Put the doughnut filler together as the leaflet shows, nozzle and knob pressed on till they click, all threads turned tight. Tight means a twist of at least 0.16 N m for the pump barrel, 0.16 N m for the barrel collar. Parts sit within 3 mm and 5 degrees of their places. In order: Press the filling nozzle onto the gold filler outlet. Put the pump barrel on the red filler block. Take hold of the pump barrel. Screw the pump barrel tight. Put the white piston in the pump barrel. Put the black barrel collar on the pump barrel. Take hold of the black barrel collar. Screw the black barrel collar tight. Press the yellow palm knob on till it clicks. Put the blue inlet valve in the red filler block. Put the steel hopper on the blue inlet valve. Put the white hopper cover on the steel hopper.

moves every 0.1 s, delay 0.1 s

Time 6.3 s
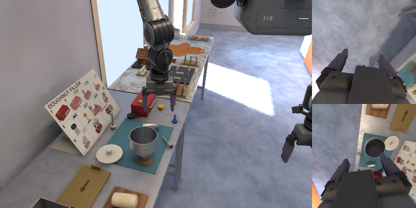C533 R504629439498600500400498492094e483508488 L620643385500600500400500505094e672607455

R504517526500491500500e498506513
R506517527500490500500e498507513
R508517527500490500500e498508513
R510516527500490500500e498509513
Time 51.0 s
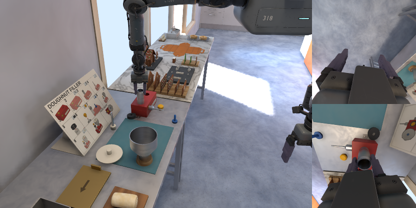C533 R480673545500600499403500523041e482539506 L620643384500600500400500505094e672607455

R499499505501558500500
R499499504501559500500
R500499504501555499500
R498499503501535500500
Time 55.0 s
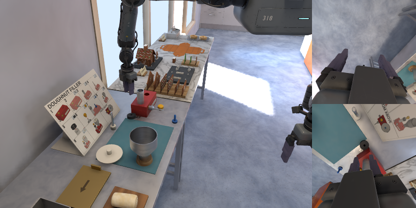C533 R462664527500600500418500558032e480529493 L620643385500600500400500505094e672607455

R471506469500458500500
R471508469500460500500
R472511470500465500500
R474514472500472501500
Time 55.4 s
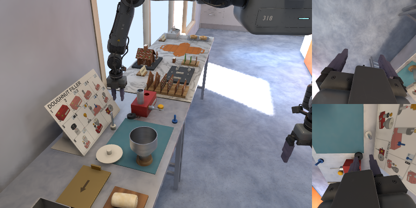C533 R449667514500600500400500500032e480531494 L620643385500600500400500505094e672607455

R482514481500483501500
R491512490
R497508497
R499503499500500500500
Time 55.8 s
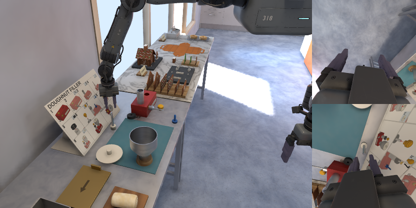C533 R442673507500600500402500479032e481536498 L620643385500600500400500505094e672607455

R499501499
hold
R500500500
hold
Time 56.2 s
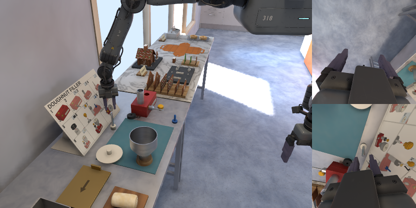C533 R442673506500600500402500479032e481537498 L620643385500600500400500505094e672607455

hold
hold
R500509500
R501518500
R502523500
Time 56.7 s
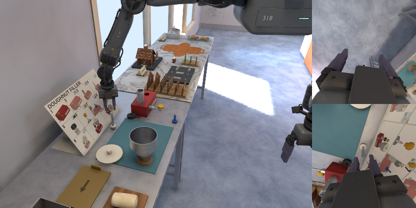C533 R442677506500600500402500479032e481541501 L620643385500600500400500505094e672607455

R501523500
R501519500
R501513501500500501468
R500507500
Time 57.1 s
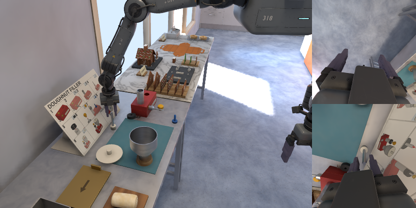C533 R443685507500600500402500479032e484549505 L620643385500600500400500505094e672607455

hold
R500501500
hold
hold
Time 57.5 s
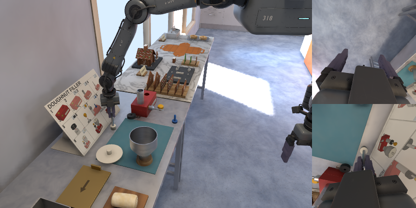C533 R442686507499600500402499479011e484550505 L620643385500600500400500505094e672607455

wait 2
R500493500
R500483501500501500500
R502468503500506500500
R507458508500514500500
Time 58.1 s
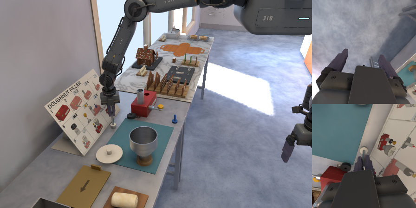C533 R443681507499600500402499481011e482541501 L620643385500600500400500505094e672607455

R515454515500526499500
R522454522500536499500
R526457528500542499500e502467476
R529461531500543499500
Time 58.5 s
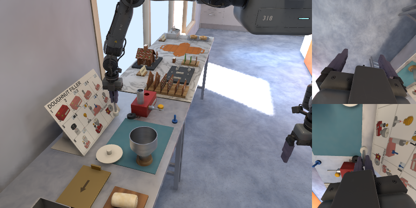C533 R452658516499600501405499532011e481524487 L620643384500600500400500505094e672606455

R531465533500543500500
R532468535500543500500
R533471536500543500500
R534474536499541499500
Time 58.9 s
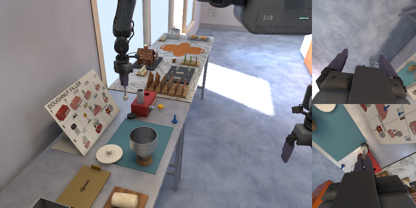C533 R464645529499600501438499578011e482517485 L620643385500600500400500505094e672606455

R534483535499533499500
R531493533500523500500
R520504522500512500500
R509511510
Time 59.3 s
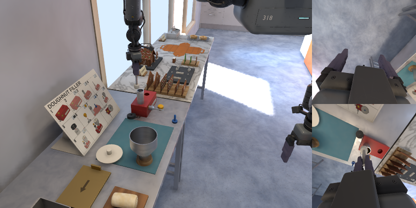C533 R478639544500600500477500597011e481520490 L620643385500600500400500505094e672606455

R503510503
R501504501501500500500
hold
hold
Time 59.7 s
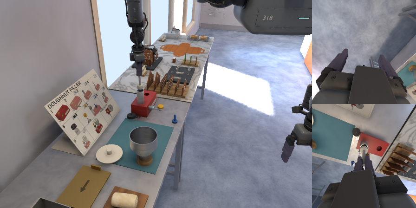C533 R479643545500600501479499598011e481521491 L620643385500600500400500505094e672606455

hold
R500505501499500499500
R500510501499500498500
R500512501
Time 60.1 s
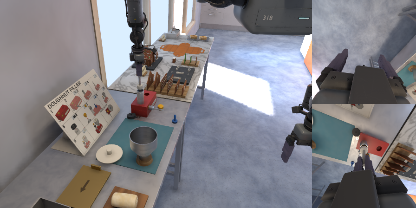C533 R479644545501600500479500598011e481523493 L620643385500600500400500505094e672606455

R500512500
R500516500
R500521500
R501529500
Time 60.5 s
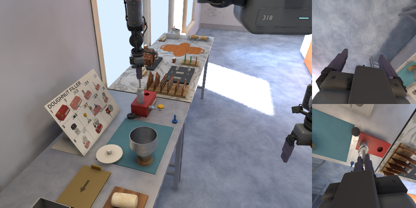C533 R479649546503600500479501598011e480526495 L620643385500600500400500505094e672606455

R500532500
R500530500
R501527500
R502522499500500500500
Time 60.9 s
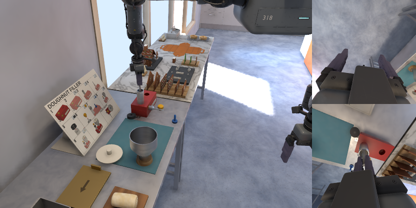C533 R479660546503600499479501598011e481532500 L620643385500600500400500505094e672606455

R503516499
R503511499
hold
hold
